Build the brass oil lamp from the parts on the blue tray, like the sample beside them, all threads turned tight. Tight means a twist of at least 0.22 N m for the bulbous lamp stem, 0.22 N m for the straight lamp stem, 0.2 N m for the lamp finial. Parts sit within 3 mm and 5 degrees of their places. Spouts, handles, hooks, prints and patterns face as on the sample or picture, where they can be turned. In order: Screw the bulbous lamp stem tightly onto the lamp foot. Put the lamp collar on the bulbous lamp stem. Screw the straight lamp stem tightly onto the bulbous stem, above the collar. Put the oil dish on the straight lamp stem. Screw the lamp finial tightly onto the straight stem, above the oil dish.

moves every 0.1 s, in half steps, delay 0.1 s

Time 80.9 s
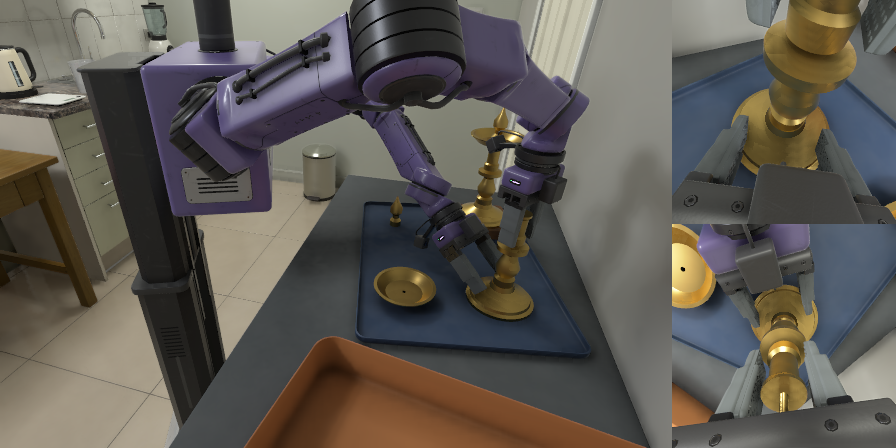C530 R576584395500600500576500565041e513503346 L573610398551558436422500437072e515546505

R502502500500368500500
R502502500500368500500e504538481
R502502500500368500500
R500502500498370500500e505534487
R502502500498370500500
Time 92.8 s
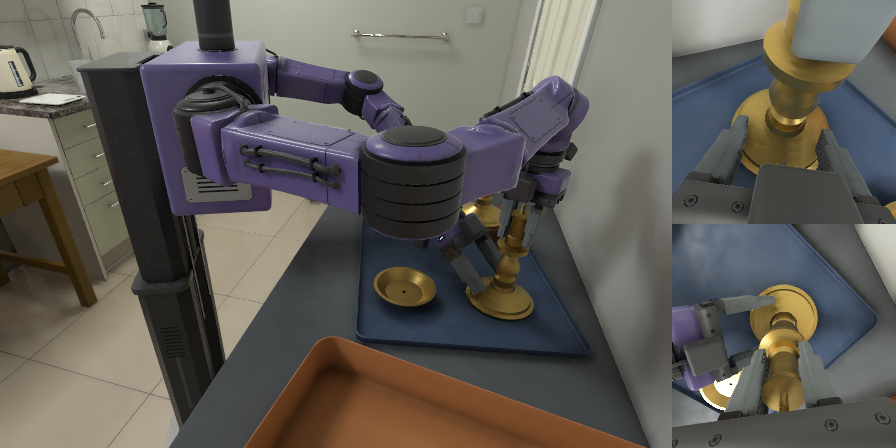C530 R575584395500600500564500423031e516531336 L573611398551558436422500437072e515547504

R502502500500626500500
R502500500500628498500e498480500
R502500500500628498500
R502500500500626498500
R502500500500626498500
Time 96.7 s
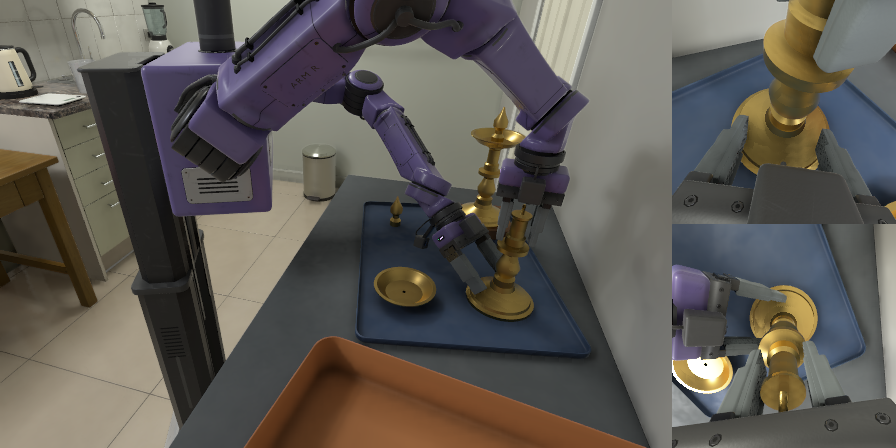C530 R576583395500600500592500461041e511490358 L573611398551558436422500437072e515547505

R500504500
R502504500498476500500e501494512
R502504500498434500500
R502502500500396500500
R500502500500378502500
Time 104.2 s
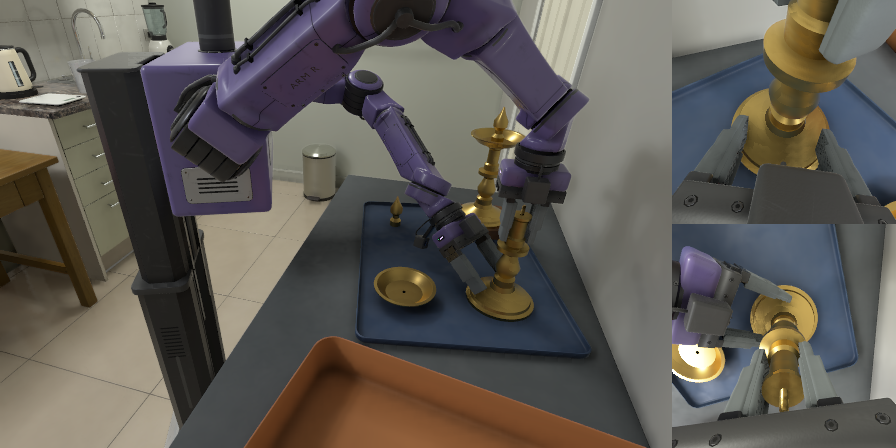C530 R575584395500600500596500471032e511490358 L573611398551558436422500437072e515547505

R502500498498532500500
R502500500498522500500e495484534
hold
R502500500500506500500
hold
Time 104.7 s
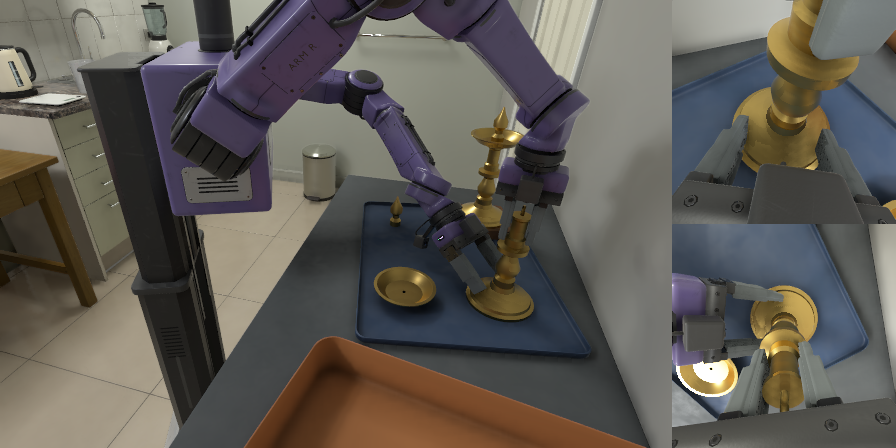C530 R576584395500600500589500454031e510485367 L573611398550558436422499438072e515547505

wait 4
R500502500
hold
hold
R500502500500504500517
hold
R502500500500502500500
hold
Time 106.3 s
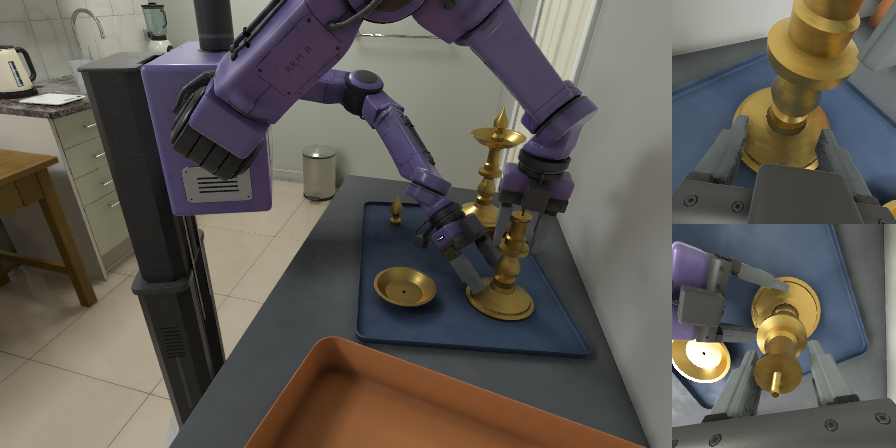C530 R573585388495600507597506479048e509488358 L573611398550558436422499438072e515547505

R475514442530414508500
R470514449532414505500e483560403
R463512461535414500500e478562409
R455512471536416498500e474560418
R448510487538416496500e472556430
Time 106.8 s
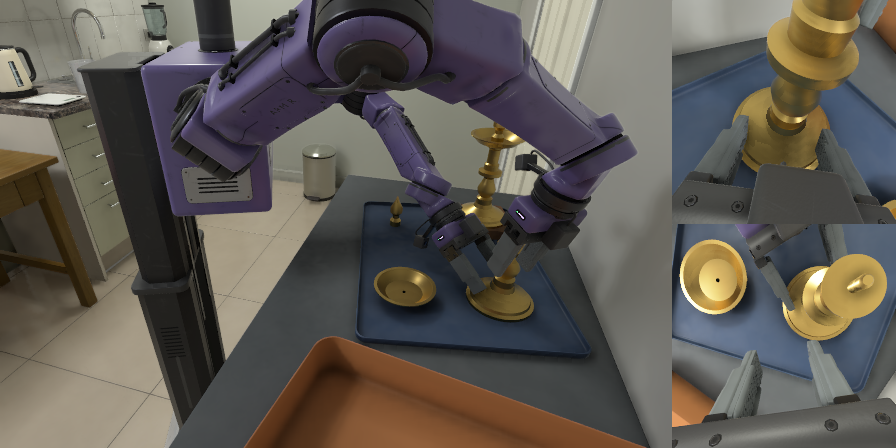C530 R566587378483596523591506541048e505498340 L573611398550558436422499438072e515547505

R444512498539418493500
R445510510543420489500
R446510516546422488500
R447512520548422485500
R447516520549424483466
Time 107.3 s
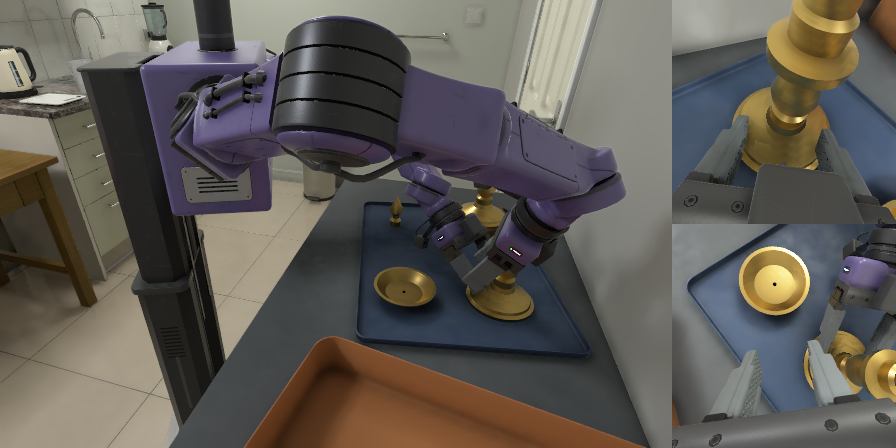C530 R552590379469586540542474587048e498512324 L573611398550558436422499438072e515546505

R451524519553426478500e481558469
R457534518554430476500
R468546513556432473500
R480558511557436473500
R491566506555440471500
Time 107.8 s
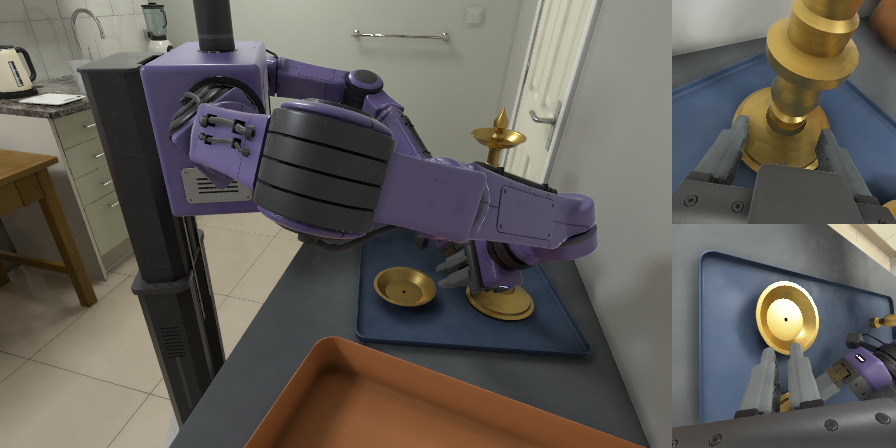C530 R543597383459575553490439579014e496522320 L573611398550558436422499438072e515547505

R497566503551450472500
R498546502534468480500
R500522500
R502504500503496497500
hold
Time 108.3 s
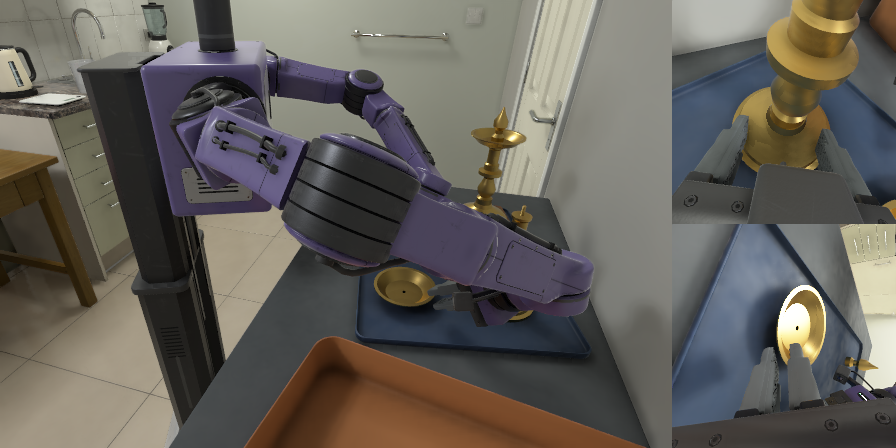C530 R542607384454565560460424551014e501530322 L573611398550558436422499438072e515547505

hold
R494514510
R486524520
R479532527
R481530527498500500500
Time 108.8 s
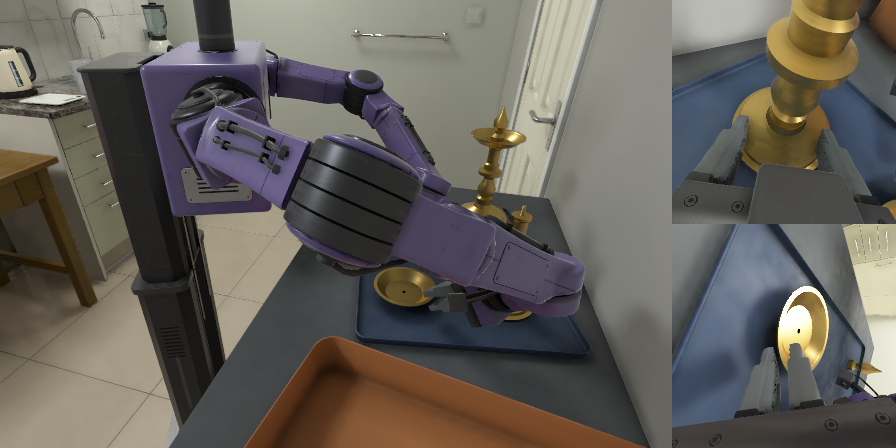C530 R540610386453565560460424551014e501530323 L573611398550558436422499438072e515547505

R486526521
R491518514500500500486
R497510505
hold
R502504498
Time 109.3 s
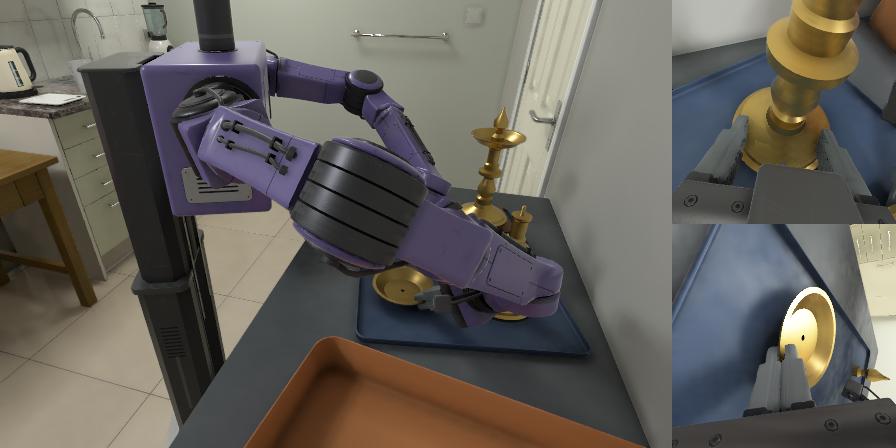C530 R537614390453565560460424551005e503531323 L573611398550558436422499438072e515547505

hold
hold
R502472498
R502438498
R504400501500504500500e459478474
R504382501500508500500e450482470
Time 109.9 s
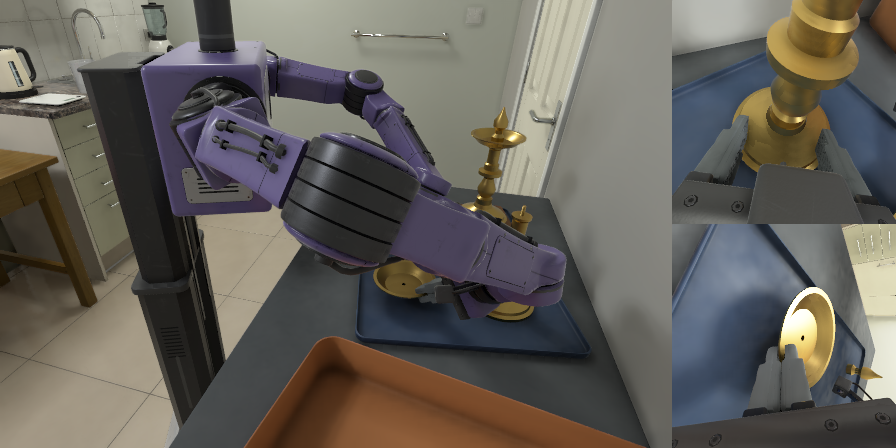C530 R538607390454566559460425552005e501529322 L573611398550558436422499438072e515547505

R508376500500516500500
R515376501498524500500
R524388499498530500500
R536398496500532500500
R552412493502532500500
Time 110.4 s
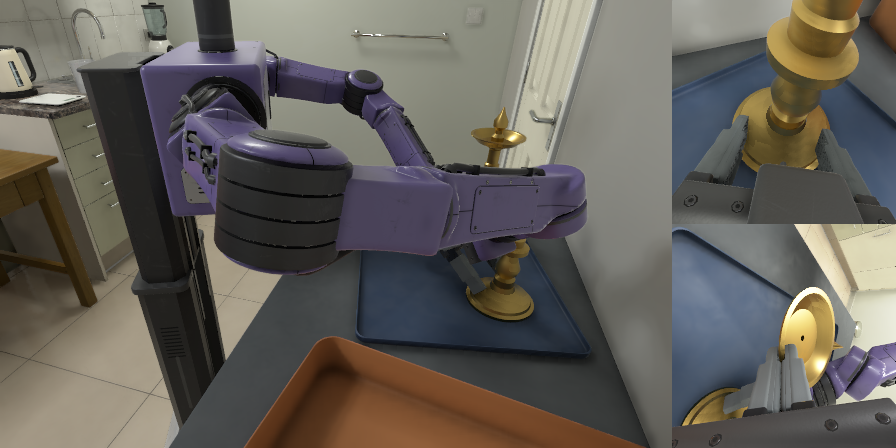C530 R540580390465568564468427560005e488526315 L573611398550558436422499438072e515547505

R567424489502534500500
R583440488504534501500
R595454485504532501500
R605464483506532501500
R611470482506532501500
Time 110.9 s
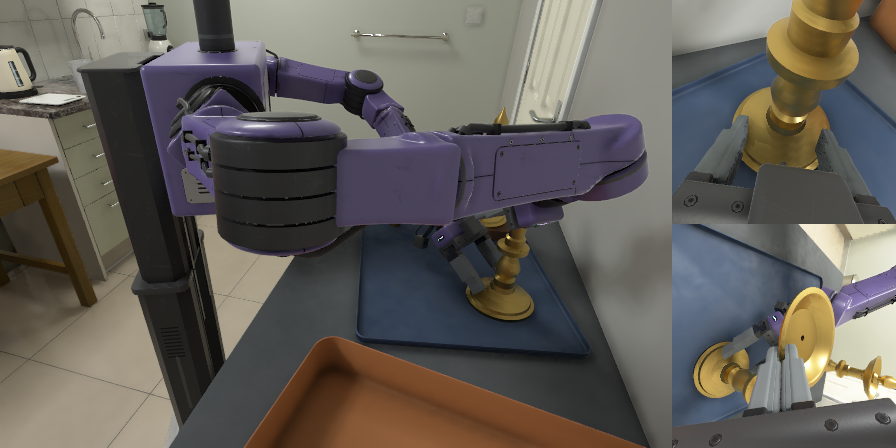C530 R557565387483567572485426565005e488523316 L573611398550558436422499438072e515547505

R602476481506526501500e543484527
R586482483506520501500
R555490490
hold
hold
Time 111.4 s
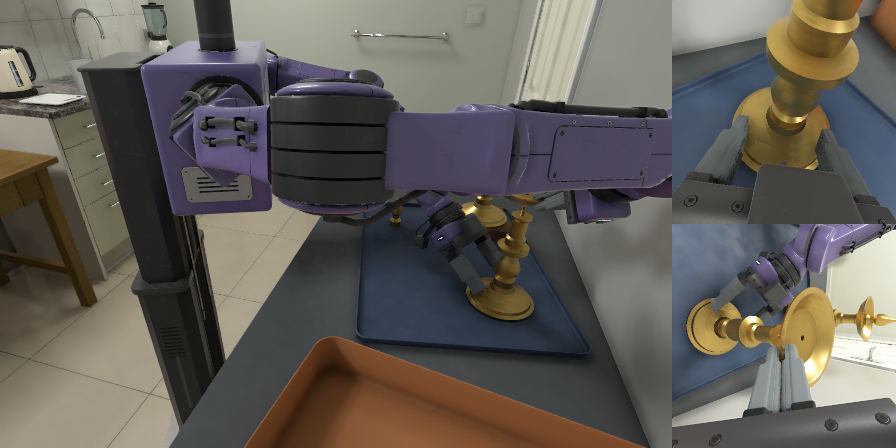C530 R576561384495564577496423564005e498518322 L573611398550558436422499438072e515546505

hold
R502500498
hold
R502502498
R502508498502500500500
R502512498
R502514498
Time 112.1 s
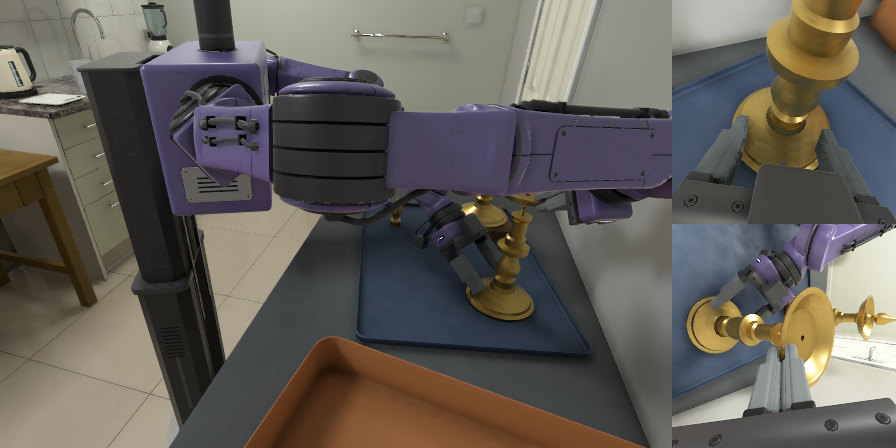C530 R576562383495564577495423564005e498519322 L573611398550558436422499438072e515547505

R502514498
R502514500
R502514500
R500516500
R500518498
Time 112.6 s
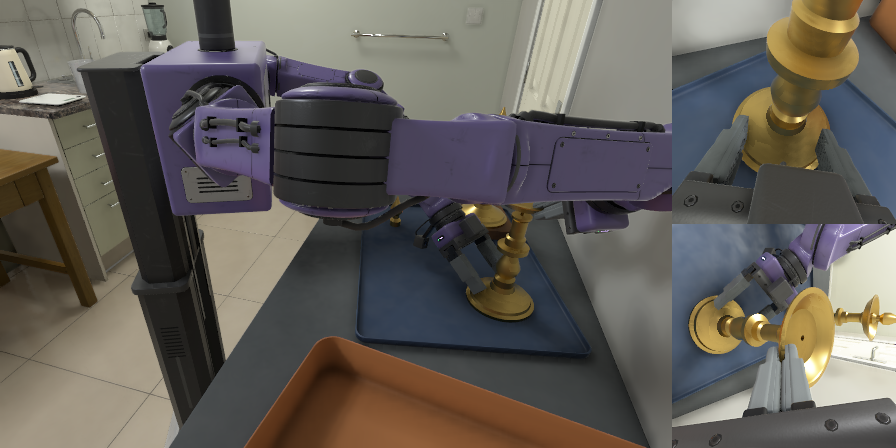C530 R576565383495564577495423564005e498520322 L573611398550558436422499438072e515547505

R502518498
R502514500
R502510500
R502506500
hold
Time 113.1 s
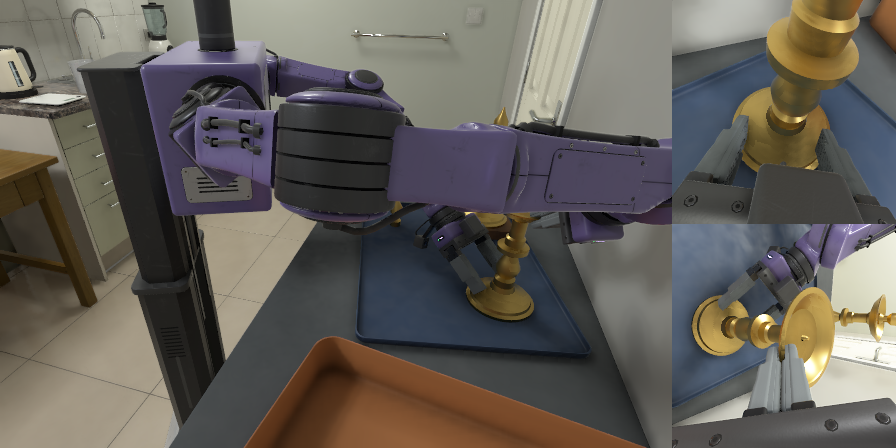C530 R576568383495564577495423564005e498520322 L573611398550558436422499438072e515547505

hold
R502502500500500500511
hold
hold
hold
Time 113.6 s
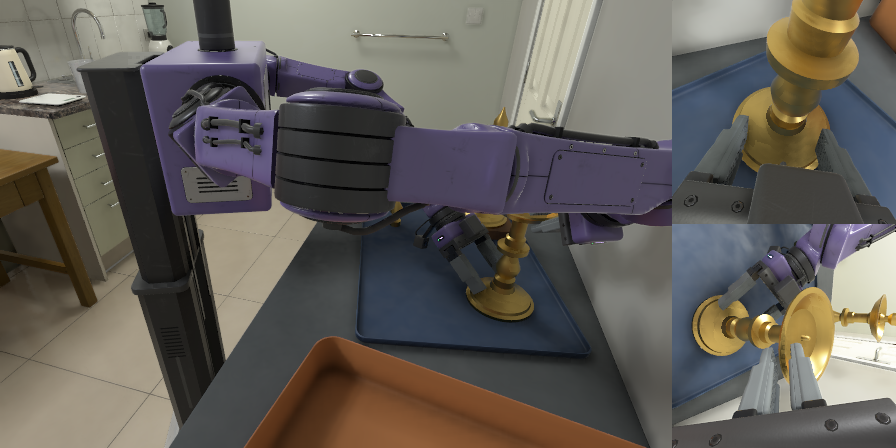C530 R576568383495564577495423564016e498520322 L573611398550558436422499438072e515547505

R501500494500498498500 L498506498
R502482473497490488500 L472500494505500503500
R502460452494478475500 L439490491510500506500
R490442465489464459500 L402478485512500510500e505458503
R471438498484452448500 L384468485517500513500e505448495
R456454549481444443500 L375462493520500514500e504438491
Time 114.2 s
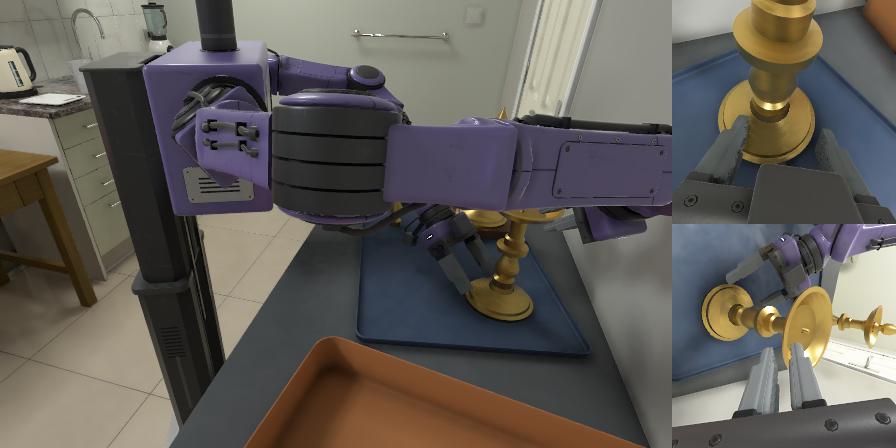C530 R577563377495567574477427565016e496520321 L564609397549562439422500437072e515543505

R453476584481438441500 L374462503520500516500e501428487
R453494603481434441500 L378464521522500518500e498424498
R457502604481430443500 L383464538523500520500e495430505
R459508599480428447500 L390462557523500520500
R458510595480428449500 L398460574522500518500
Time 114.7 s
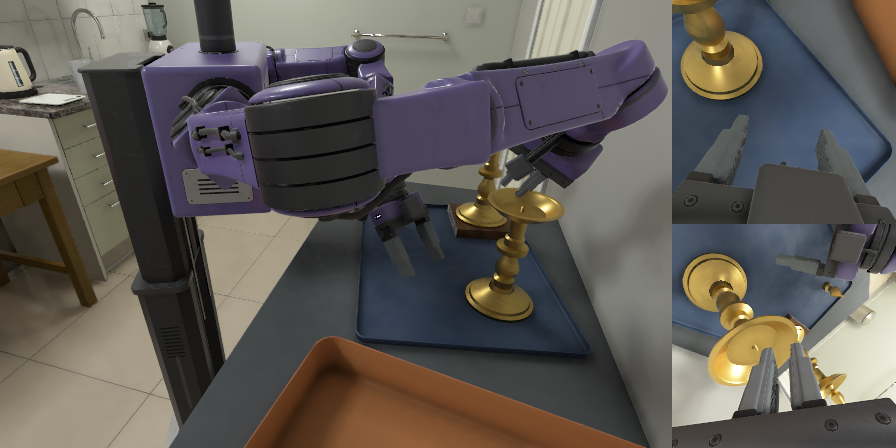C530 R567557394497580561421461547016e495517321 L537601399540576450422500437072e515528504

R459518593481426453500 L405464587520500516500
R461520591480424455500 L414464591520500514500
R462524588480422457500e545482545 L426470582515500513500
R464528586481422459500e546482549 L441476568512502510500
R464534586480420464500e551488556 L462486541508500507500
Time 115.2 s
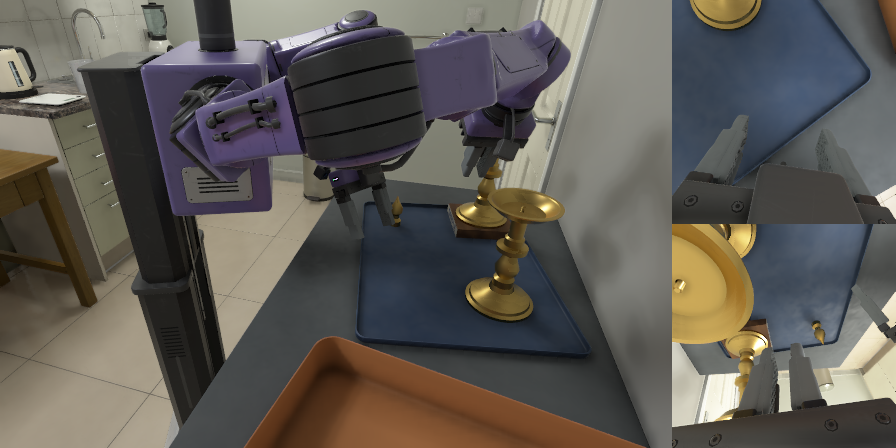C530 R557561415497590544400500494016e503511329 L516592417531587462422500437072e512514515

R463536584480418466500 L484492518
R463540584479416470500
R465544584480416474530
R464548586480416476500
R462552586479416478500e552508597 L498500502
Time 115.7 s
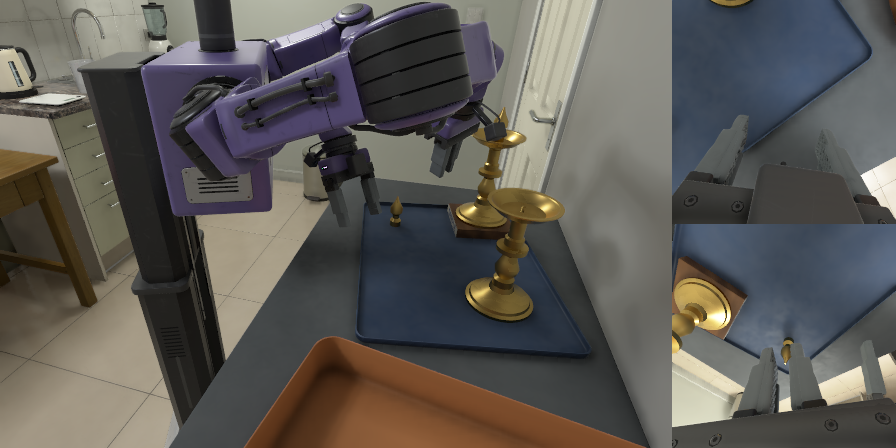C530 R548571437498597525433517428037e518507349 L511590422529589465422500437072e510511518

R460556589480414482500
R461562593479414486500
R461566593481418488500
R462570588482424492500e528538619
R472572566485438495500e521546594
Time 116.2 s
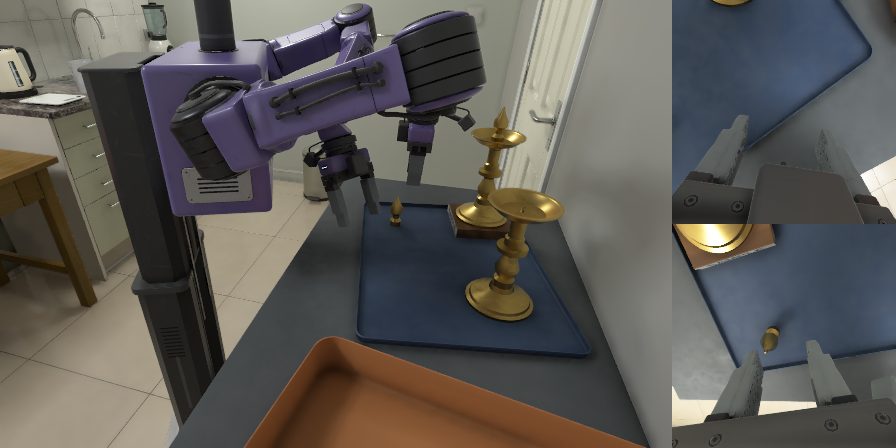C530 R540583456499600508490508401046e526511370 L511591422529589465422500437072e510511518

R482568541489452496500e514548564
R493546516495474497500
R498522502498488498500
R502504498500498500500
hold
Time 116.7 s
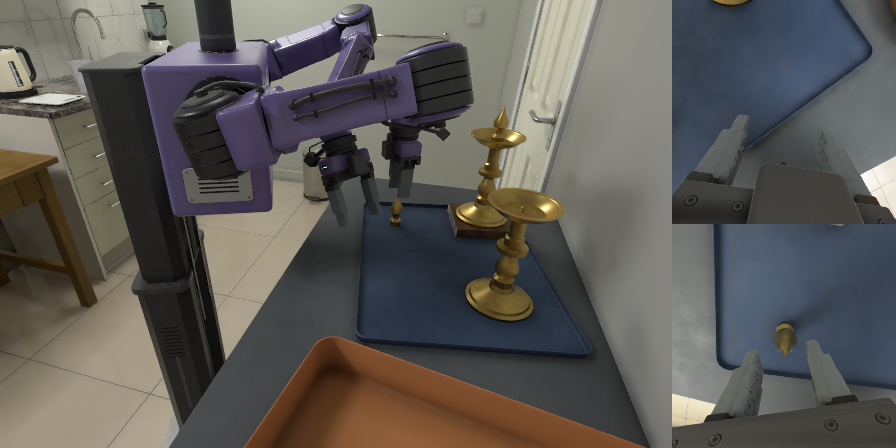C530 R536596465500600500524500403046e529519385 L511591422528589465422500437072e510511518

hold
R498518500
R498538498
R496554499
R498556500
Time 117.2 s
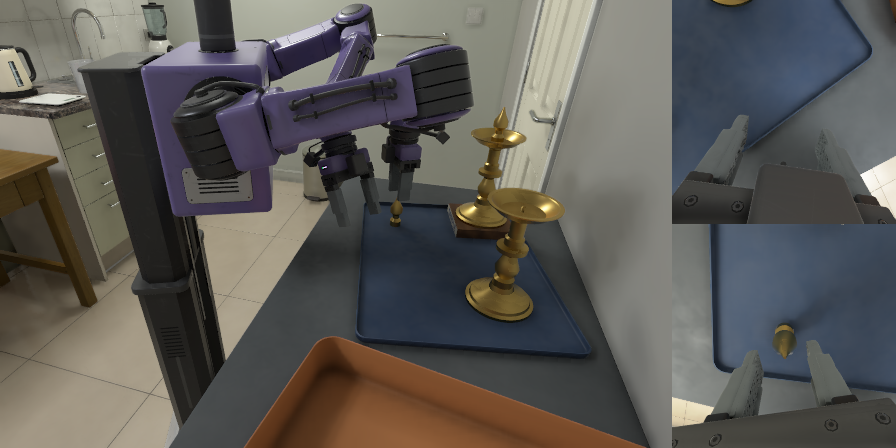C530 R536600465500600500524500403046e530521385 L511590422529589465422500437072e510511518

R498550500
R500542500e504528501
R500528500
R500518500
hold
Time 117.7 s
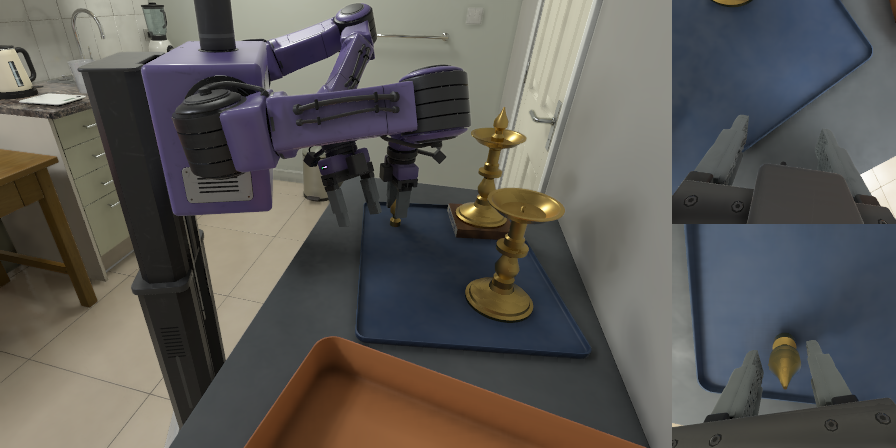C530 R536609465500600500524500403046e531526386 L511590422529589465422500437072e510511518

hold
hold
R500500500500500500476
hold
hold
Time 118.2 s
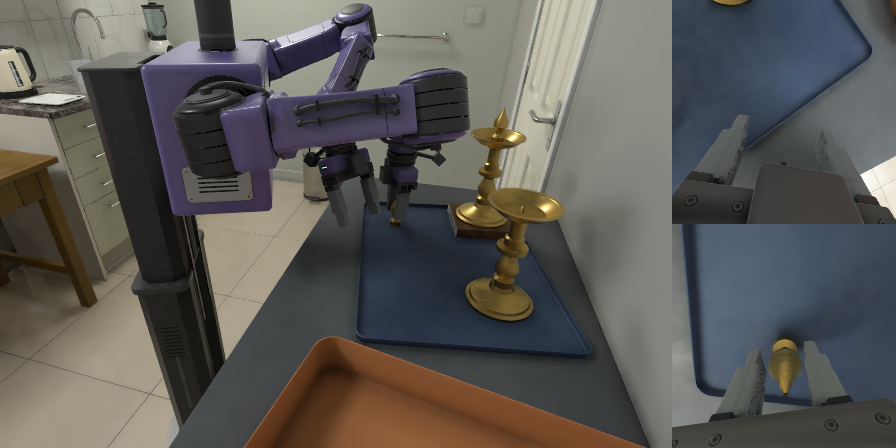C530 R536611465500600500524500403029e531527386 L511590422529589465422500437072e510511518

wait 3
R500500500500500500490
R501496496
R510476481500494500500
R520452463500486500500
R533426444500478500500
R536412433500472500500e491466424
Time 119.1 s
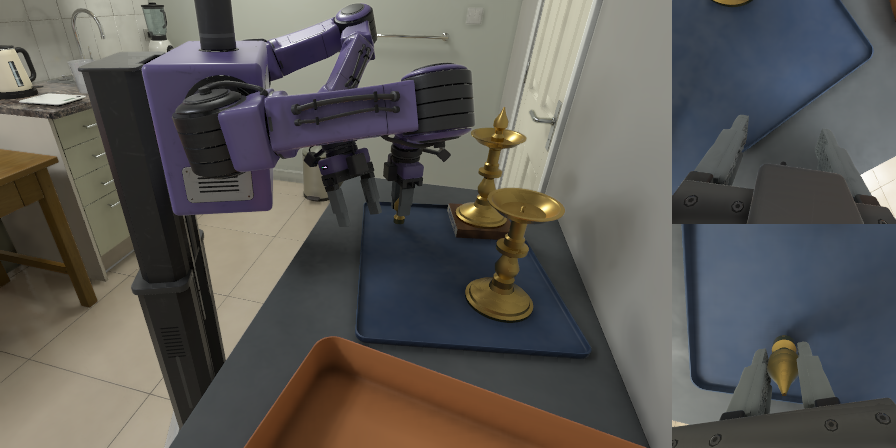C530 R539604460500600500531500405029e530523380 L511590422529589465422500437072e510511518

R541404427500466500500e487468421
R541404427500464500500e483474424 L503500497
R543406427500460500500 L526506490497500497500
R543408425498458500500 L553512480494498493500
R544412423498458500500 L579520468490498490500e513532493
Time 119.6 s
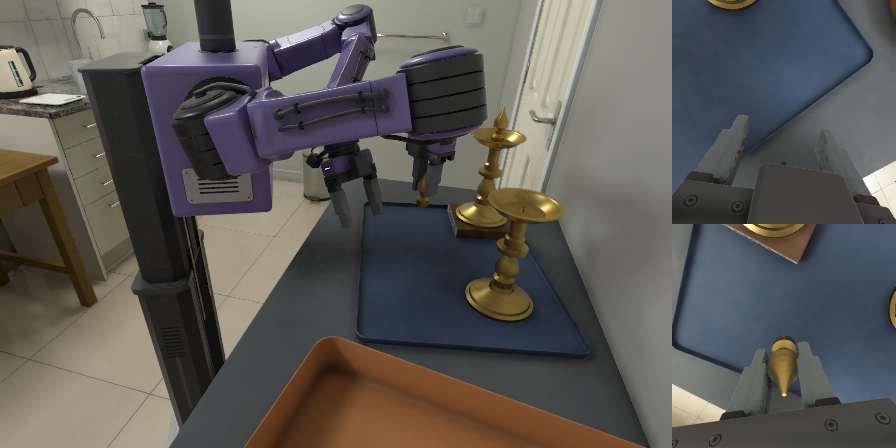C530 R548582443500600501557500418029e526517362 L515592421530588463422500437072e511513518

R546416420498458500500 L596522460485496487500e515544486
R547420418500456500500 L605524458482494484500e515550486
R549424415500456500500 L607522458480494482500e513550487
R552430411498456500500 L607522458479494480500e513556483
R553436406498458500500 L607522458479494480500e512558479
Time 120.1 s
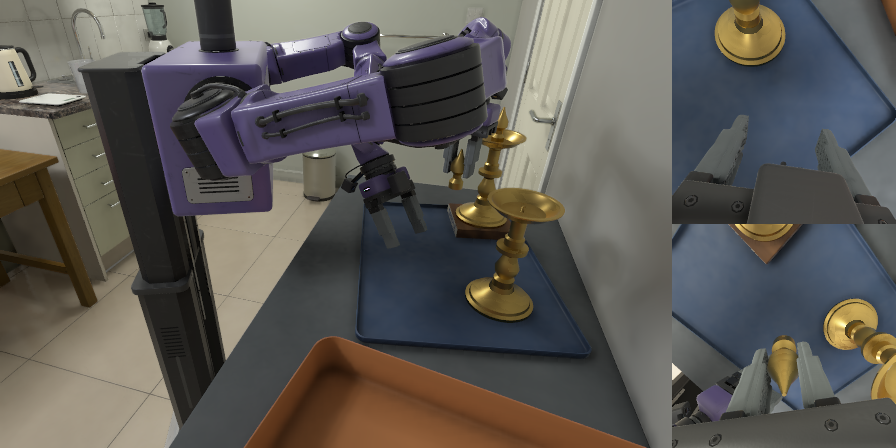C530 R559565424500600501581500442029e520514349 L538597411542578454425501434072e514523515

R556442403498460500500 L607522456479494480500e510560479
R558450401500462500500 L609520457478494482500e507564478
R559458397500464500500 L607522458480496482500e504568472
R556470402500468500500 L604520461482496484500e502566465
R542498423498474500500 L586518464485498487500
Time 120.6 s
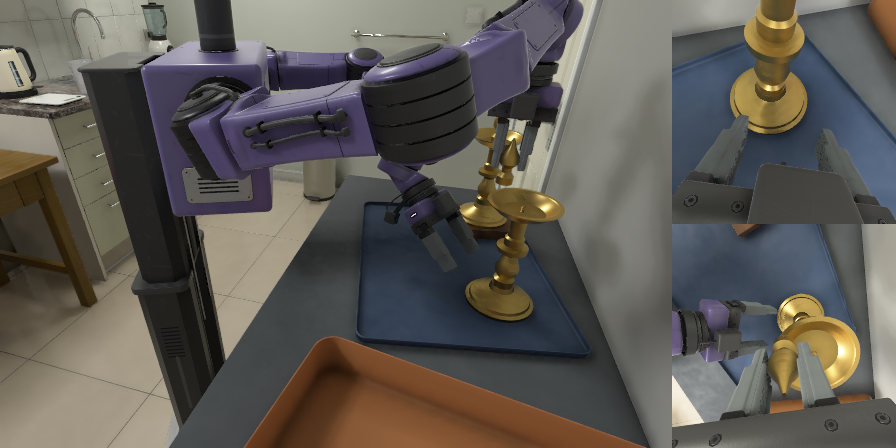C530 R571554403500600501594500466029e517515342 L561602402552566446428500431072e515535510

R526524453498480498500 L570514472488498490500
R512530479 L542508485
hold
hold
R498496502500500500500
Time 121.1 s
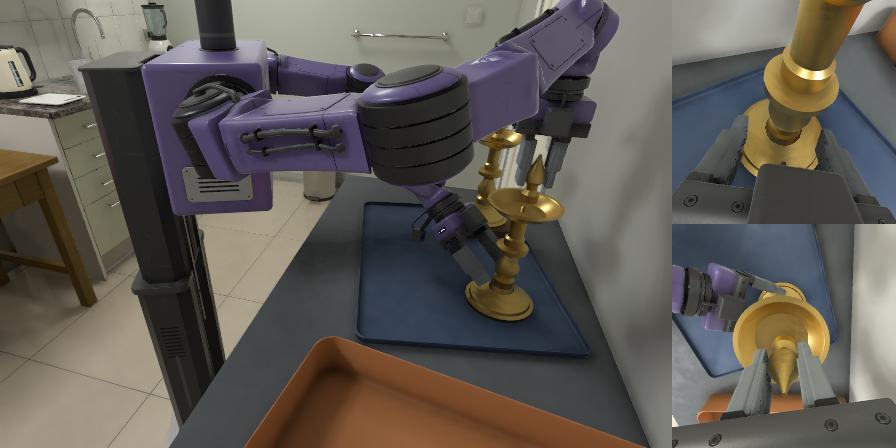C530 R576558395500600500597500477029e515519339 L573604398556559442428500430072e515543504

hold
R500498500 L500500500
L500502500
R496500499 L500512498
R492500500502500500500 L497524497500498498500
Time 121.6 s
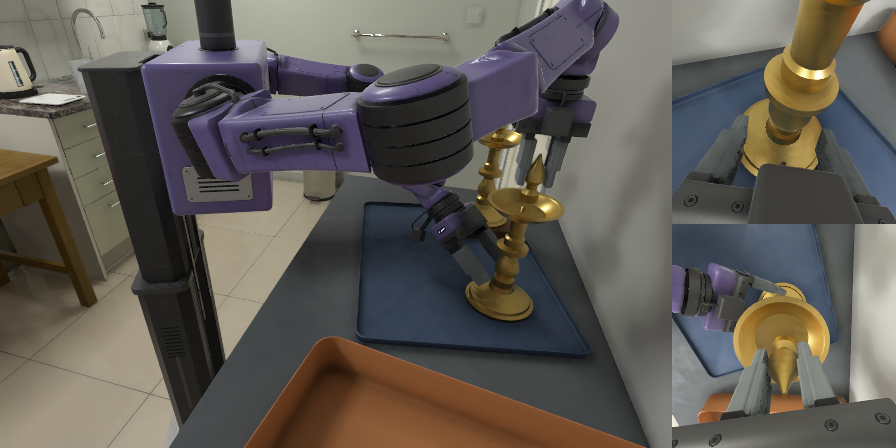C530 R576558395500600500597500477029e515519339 L573605398556559442428500430072e515543504

R494502499 L498530498
R496504501 L498530498
R500508500 L500524500
R500510500 L502520500
R500512500 L502512500
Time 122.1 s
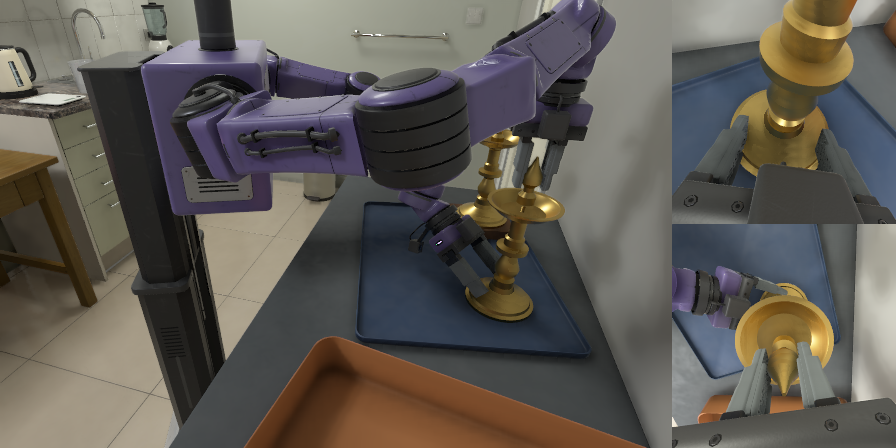C530 R575559395500600501597500477029e515519338 L572610397557558442429500430072e515547502

R498512500
R502516498
R503516497500508502500e502512500
R502512498500546502500e500502500
R500506500500590502500e496486501
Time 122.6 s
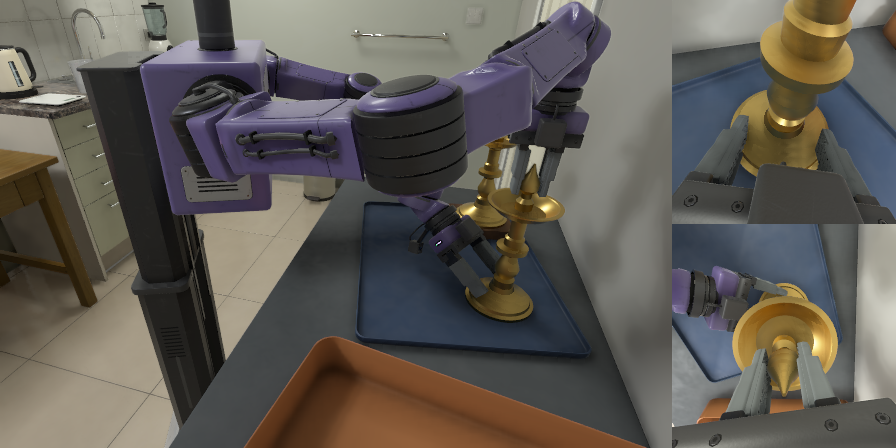C530 R575562395500600500595500469029e515521337 L572610397558558442429500430072e514548502

R500502500500620500500 L502512500502500502500
R500502500500630502500
R500502500500632502500e492472502
R498502500500634502500
R498502500500634502500
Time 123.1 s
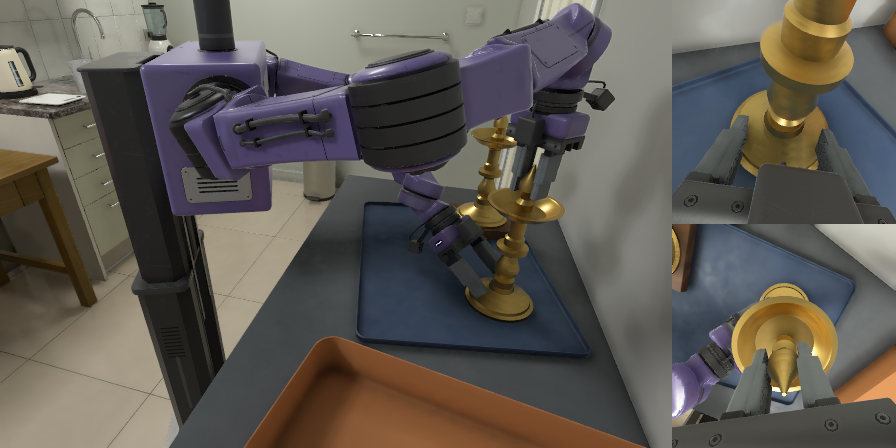C530 R575562394500600500536500407029e514516338 L572610397558558442429500430072e515548502

R498502500500632502500
R498502500500632502500e491472506
R498502500500632502500
R498502500500634502500
R498502502500634502500e492468510
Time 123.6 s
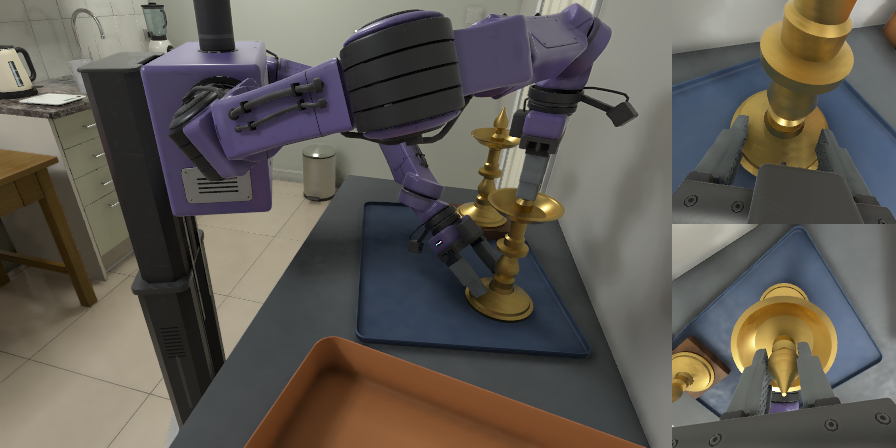C530 R575562394500600500437500422029e512509339 L572610397558558442429500430072e515548502

R498502502500632502500
R498502502502632502500
R498502502502632502500
R500502502500634502500e490464519
R500502502500634502500
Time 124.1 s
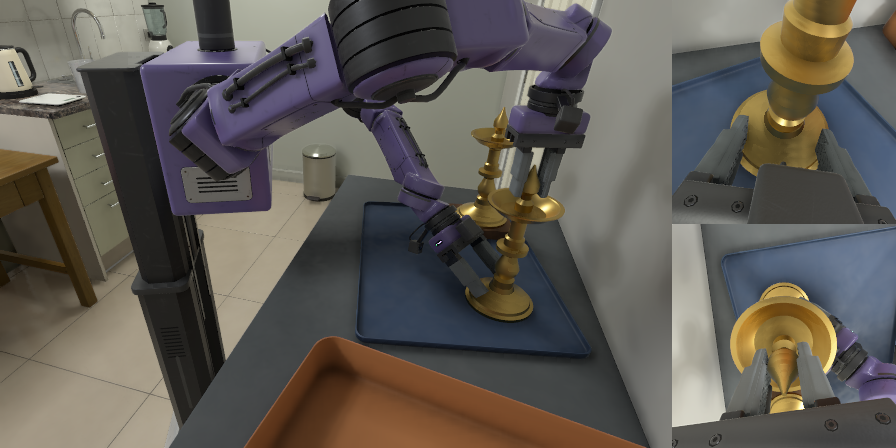C530 R575562394500600500403500526029e509499343 L572610397558558442429500430072e515548502

R500502502500634502500
R500502502500632502500e488462527
R500502502500632502500
R500502502500632502500
R500502500500634502500e486460538
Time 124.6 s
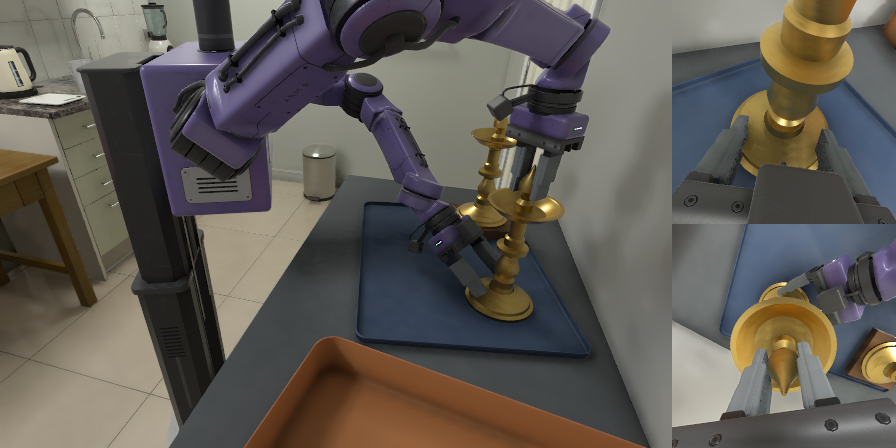C530 R575562394500600500463500593029e507492347 L572610397558558442429500430072e515548502

R500502500500634502500
R500502500500634502500e487464542
R500502500500632502500
R500502500500632502500
R502502500500634502500e485466554
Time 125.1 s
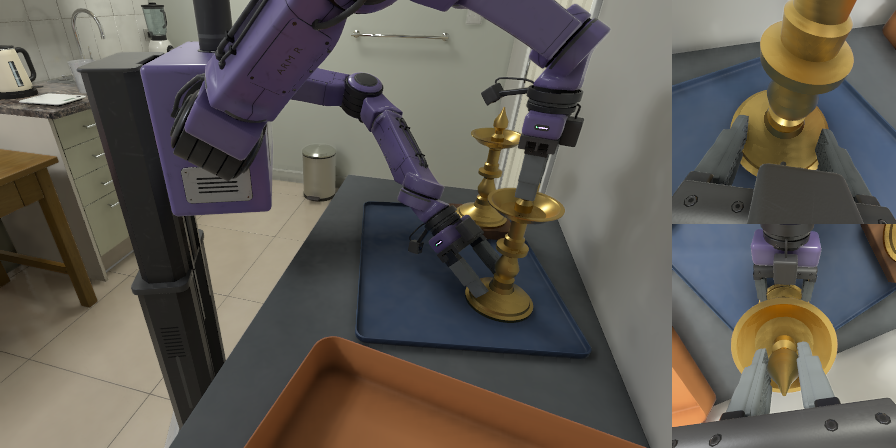C530 R575562395500600500562500578029e504483357 L572610397558558442429500430072e515548502

R500502500500634500500
R500502500500634500500
R500502498500632502500e487478562
R500502498498634502500
R500502498498626502500
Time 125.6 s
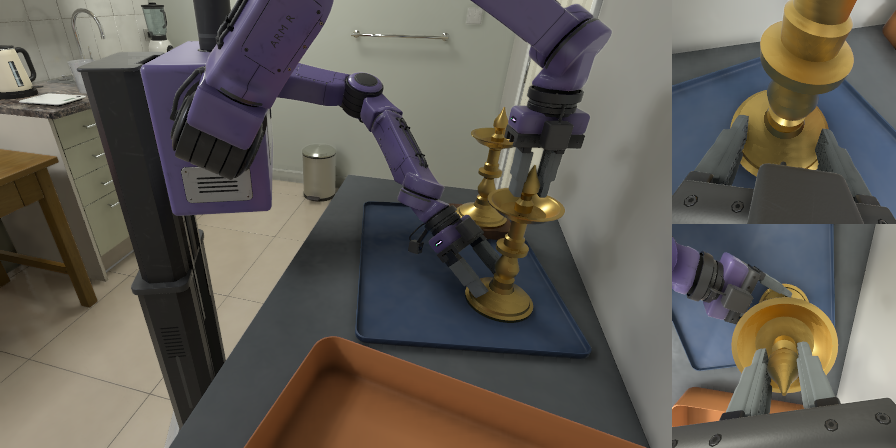C530 R575562395500600501599500485029e501477370 L572610397558558442429500430072e515548502

R500500498498586502500
R500500498498542502500
hold
hold
hold
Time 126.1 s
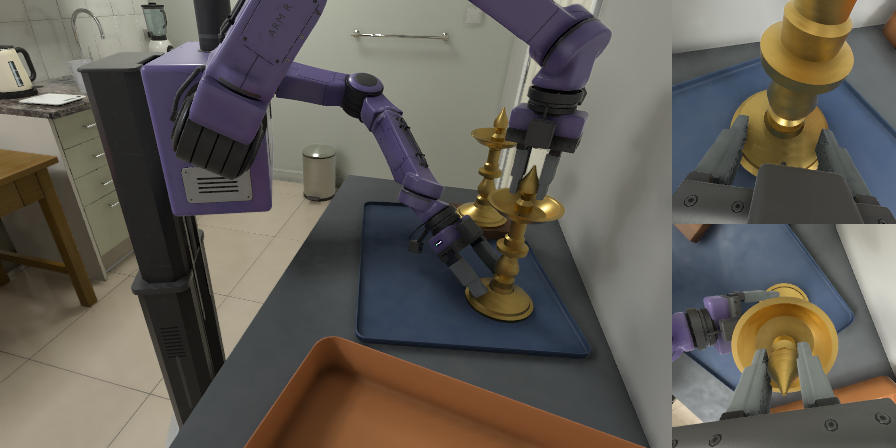C530 R575562395500600500580500441029e499475380 L572610397558558442429500430072e515548502

R500502498500500502510
hold
hold
hold
R502502500500476500500
R502502500500432500500
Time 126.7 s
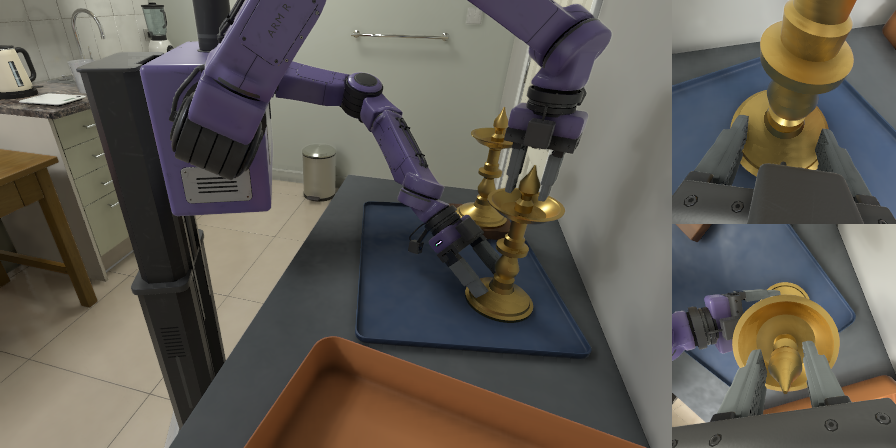C530 R575562394500600501580500441039e499475379 L572610397558558442429500430072e515548502

R502502500500392500500
R503502497500372500500e511514438
R503502497500368500500
R502502500500368500500
R502502500500370500500e513528438
